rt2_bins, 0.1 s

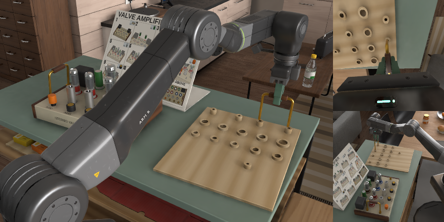R 650 465 115, 0 0 -100, 54 84 0, 13. Base. Camera 233 -451 610, 7 87 -49, 100 -8 1

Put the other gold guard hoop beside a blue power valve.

0 117 129 134 128 128 119 255 128 128 128
